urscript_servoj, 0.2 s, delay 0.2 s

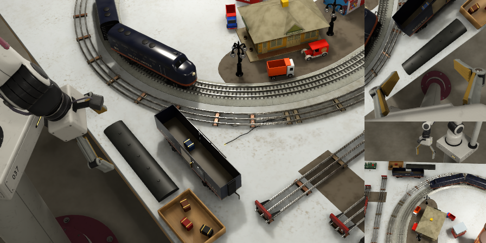R joints 13 5 137 39 30 117, 401 3 86, 28 26 -92, 33 -93 -16, 144. Camera 795 -628 983, -19 60 -77, 98 17 -11
servoj([0.2251, 0.0898, 2.3936, 0.6824, 0.5276, 2.0364])
rq_move(0)

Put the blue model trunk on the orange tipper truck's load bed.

servoj([0.2222, 0.0832, 2.3706, 0.6770, 0.5438, 1.8615])
rq_move(71)
